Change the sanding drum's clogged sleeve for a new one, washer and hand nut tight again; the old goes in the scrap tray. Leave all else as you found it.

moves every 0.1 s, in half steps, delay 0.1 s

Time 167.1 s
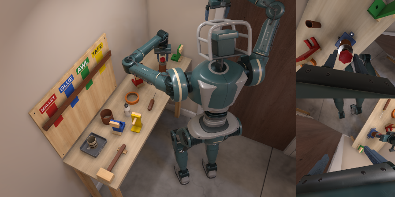C552 R590736578501600500403501477110e651701541 L510821579500600500598500521049e461772523

L500500500499378499500e500500500
L500500500497378500500
L500500500499376501500
L500500500500378500500
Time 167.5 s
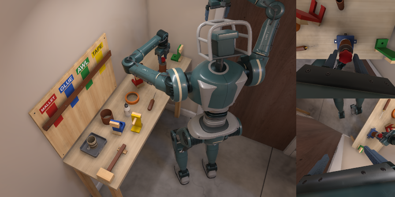C552 R590736578501600500403501477110e651701541 L510820579500600500546500589049e461772523

L500500500500378500500
L500500500499376499500
L500500500499384499500
L500500500500426500500
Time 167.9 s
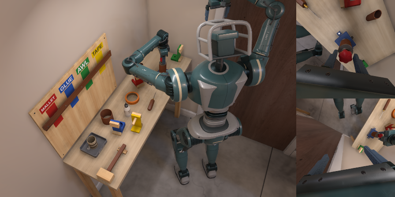C552 R590736578501600500403501477110e651701541 L511820579500600500461500592049e461774523

hold
hold
hold
L500500500500550500479e500488503
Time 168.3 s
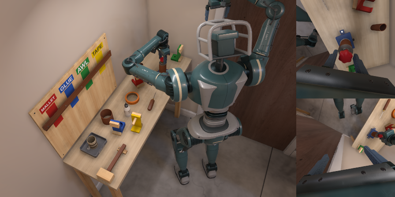C552 R590736578501600500403501477110e651701541 L511820579500600500450500587049e461774523

L500500500500598500500
L500500500500620500500
L499500501500622500500
L499500501501624501500
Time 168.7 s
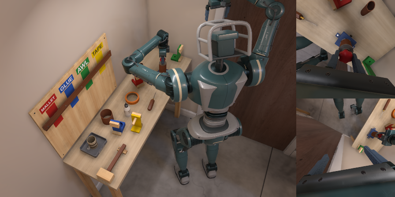C552 R590736578501600500403501477110e651701541 L511821579500600499526501597038e461773523

L499500501503624500500
L499500501501624499500
L499500501503622500500
L500500503503622500500
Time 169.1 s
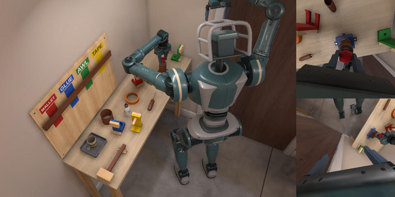C552 R590736578501600500403501477110e651701541 L511821579499600499591501540038e461772523

L500500503501622499500
L500500503501624499500e497490497
L500500503501624499500
L500500503501622499500
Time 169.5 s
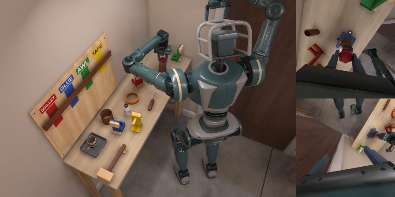C552 R590736578501600500403501477110e651701541 L510821579499600499589501454038e461771523

L501500501503622497500
L501500501503624497500
L501500501501624499500
L501500501501622499500
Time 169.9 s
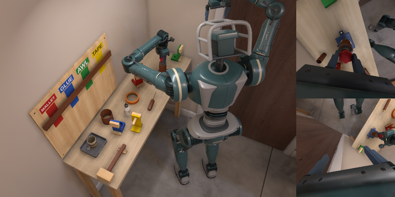C552 R590736578501600500403501477110e651701541 L510821579499600500521500402038e461771523

L501500501501624499500
L501500501501624499500
L501500501501622499500e499494499
L501500501501622499500
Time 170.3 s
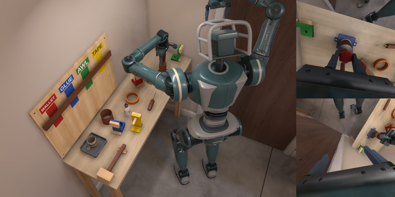C552 R590736578501600500403501477110e651701541 L510821579499600499437499422038e461770523

L501500501501624499500
L501500501501624499500
L500500500501622499500
L500500500501622499500
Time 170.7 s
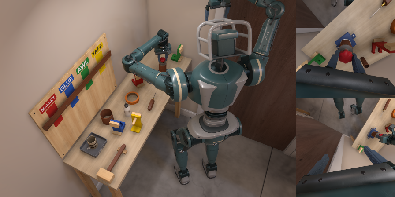C552 R590736578501600500403501477110e651700541 L510821579499600499400499500038e461769523

L500500500501616499500
L500500500503574497500
L500500500501530499500
hold
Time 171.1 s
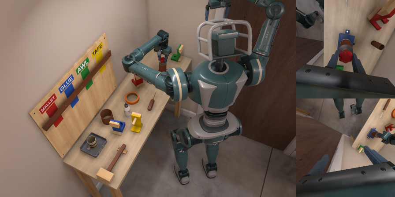C552 R590736578501600500403501477110e651700541 L511821579499600500415499553038e461769523

hold
L500500500499450499510e497496497
L500500500499400499500
L500500500499378499500
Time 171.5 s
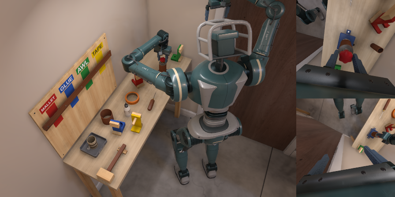C552 R590737578501600500403501477110e651701541 L510821579500600500402500521048e461769523

L500500500500378500500
L500500500500378500500
L500500500499376499500
L500500500499378499500
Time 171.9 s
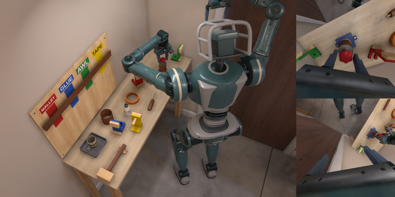C552 R590736578501600500403501477110e651701541 L510821579500600500422500437048e461770523

L500500500500378500500e499496499
L500500500500376500500
L500500500499376499500
L500500500499378499500
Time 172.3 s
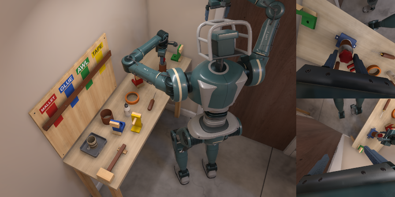C552 R590736578501600500403501477110e651701541 L510821579500600500500500400048e461770523

L500500500497378500500
L500500500499378501500
L500500500500378500500
L500500500500376500500
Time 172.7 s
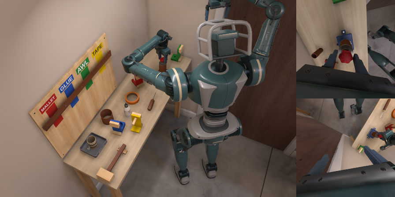C552 R590736578501600500403501477110e651701541 L511821579500600500577500436048e461771523

L500500500499376499500
L500500500499378499500
L500500500500378500500e499498499
L500500500499378501500
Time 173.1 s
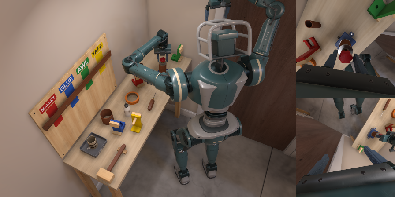C552 R590736578501600500403501477110e651701541 L510821579500600500598500520048e461772523

L500500500497376500500
L500500500499376499500
L500500500500376500500
L500500500499378501500
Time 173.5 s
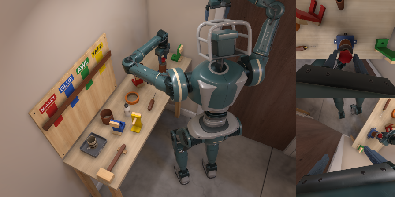C552 R590736578501600500403501477110e651701541 L510821579500600500546500589048e461773523

L500500500497378500500
L500500500499378499500
L500500500500386500500
L500500500500426500500e499498499
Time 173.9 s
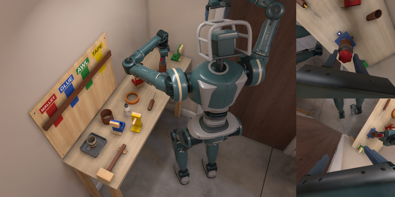C552 R590736578501600500403501477110e651701541 L510821579500600500462500592048e461774523

L500500500500470500500
hold
hold
L500500500500550500480
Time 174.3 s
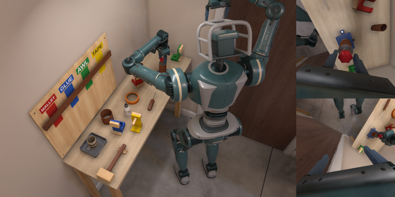C552 R590736578501600500403501477110e651701541 L510821579500600500450500587048e461774523

L500500500500600500500
L500500500501622501500
L500500500503622500500
L500500500503624500500
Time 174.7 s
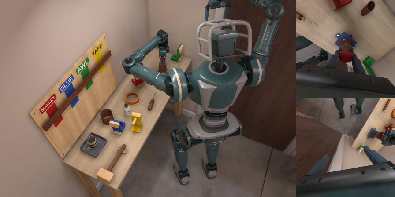C552 R590736578501600500403501477110e651701541 L510821579500600499526501597039e461773523

L500500500503624500500
L501500501503624500500e497492497
L501500501503622500500
L501500501503624500500
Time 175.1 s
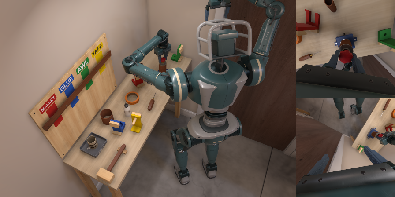C552 R590736578501600500403501477110e651700541 L510821579499600499591501541038e461772523

L500500500503624497500
L500500500503624497500
L500500500501622499500
L501500501501622499500
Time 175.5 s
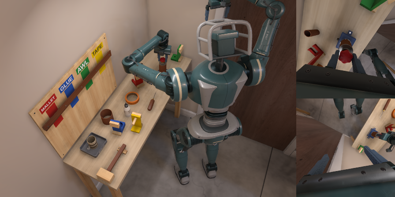C552 R590736578501600500403501477110e651700541 L510821579499600500589501454038e461771523

L501500501501622499500
L501500501501624499500e497492497
L500500500501620499500
L500500500500454500500
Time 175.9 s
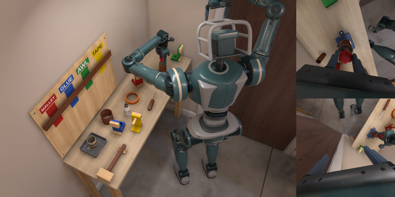C552 R590736578501600500403501477110e651700541 L511821579500600500524500403040e461770523

L500500500499408501500
L500500500
hold
hold
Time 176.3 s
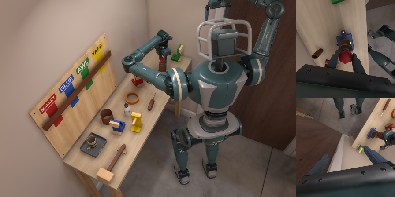C552 R590736578501600500403501477110e651700541 L511821579499600500560500420038e461771523

L500500500500530500500
L500500500500556500500
L500500500500548500500
hold
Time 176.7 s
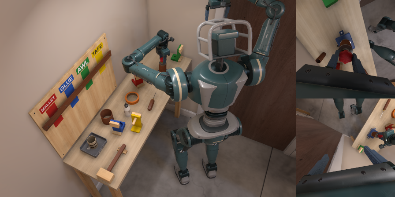C552 R590736578501600500403501477110e651700541 L511821579500600500539500408039e461771523

hold
hold
L500500500500504500514
hold
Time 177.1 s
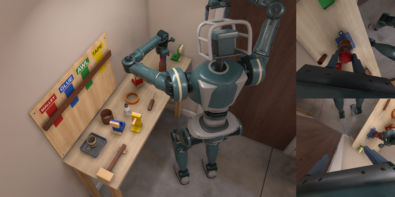C552 R590736578501600500403501477110e651700541 L511821579500600500537500407042e461771523

hold
hold
hold
hold
L500478500
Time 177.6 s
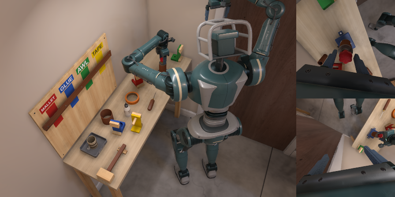C552 R590736578501600500403501477110e651700541 L511821579500600500536500407052e461771523

L500454500
L500428500
L500416500
L500424500
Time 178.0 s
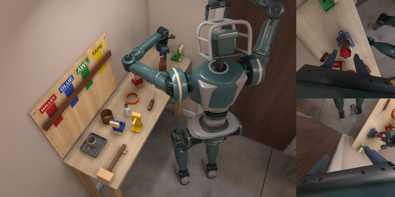C552 R590736578501600500403501477110e651700541 L511810579500600500536500407052e461765524

L501442499
L501468499
hold
hold
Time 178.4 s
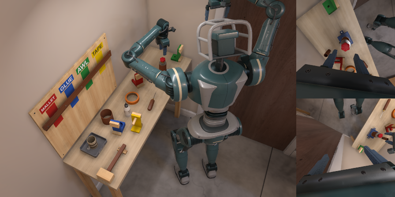C552 R590736578501600500403501477110e651700541 L511800579499600500536500407052e462762525

hold
hold
hold
hold
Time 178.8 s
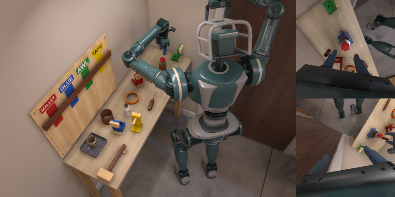C552 R590736578501600500403501477110e651700541 L511800579499600500536500407052e462762525

hold
hold
hold
hold
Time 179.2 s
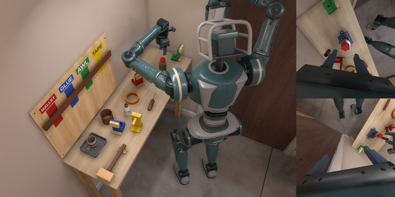C552 R590736578501600500403501477110e651700541 L511800579499600500536500407052e462762525

done
